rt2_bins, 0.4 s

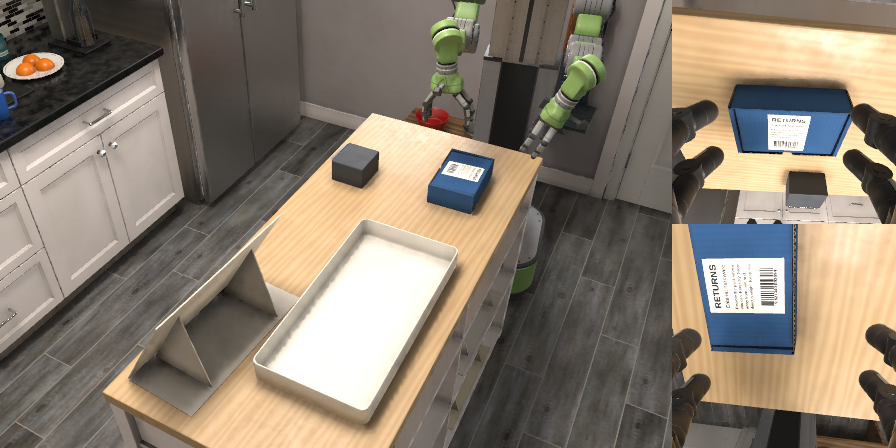R 587 -145 1100, 2 12 -99, -11 -99 -12, 111, tips 18 -64 146, 18 64 147, -18 64 147, -18 -64 147. L 634 112 1098, -4 -37 -93, 100 -9 -1, 90, tips 19 53 147, 18 -53 147, -18 -53 147, -18 53 147. Base. Camera 2332 128 2133, -72 -26 -64, -34 94 -1

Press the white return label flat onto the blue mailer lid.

1 128 128 128 128 128 128 29 128 128 128 128 128 128 128 128 128 128 128 128 128 128 128 128 128 128 73 128 128 128 128 128 128 128 128 128 128 128 128 128 128 128
